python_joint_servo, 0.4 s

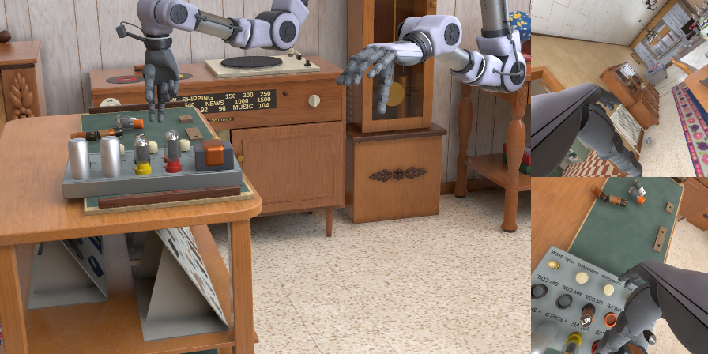R joints 38 -3 70 -4 -108 130, 614 -245 163, 39 45 -80, -50 -63 -59, 96, tips 15 -12 123, 26 106 124, 5 106 126, -11 40 66, -27 38 59. L joints -17 4 135 0 -45 0, 455 283 251, 59 4 -80, -80 5 -59, 96, tips 15 12 123, 26 -105 124, 5 -106 125, -16 -106 122, -40 -102 103. Torso joints 609. Base. Camera 1531 1343 573, -59 -75 -31, -78 62 -2
right.servo_j([0.668, -0.058, 1.229, -0.069, -1.891, 2.269])
right.gripper.move(0.096)
right.move_thumb(0.015, -0.012, 0.123)
right.move_index(0.026, 0.106, 0.124)
right.move_middle(0.005, 0.106, 0.126)
right.move_ring(-0.011, 0.040, 0.066)
right.move_little(-0.027, 0.038, 0.059)
left.servo_j([-0.300, 0.063, 2.359, 0.001, -0.777, 0.001])
left.gripper.move(0.096)
left.move_thumb(0.015, 0.012, 0.123)
left.move_index(0.026, -0.105, 0.124)
left.move_middle(0.005, -0.106, 0.125)
left.move_ring(-0.016, -0.106, 0.122)
left.move_little(-0.040, -0.102, 0.103)
torso.move(0.609)
base.move(0.000, 0.000, 0.000)

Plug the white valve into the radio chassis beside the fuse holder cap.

right.servo_j([0.669, -0.058, 1.228, -0.067, -1.890, 2.270])
right.move_ring(-0.011, 0.040, 0.065)
left.servo_j([-0.299, 0.066, 2.358, -0.002, -0.777, 0.004])
base.move(-0.017, -0.093, 0.113)
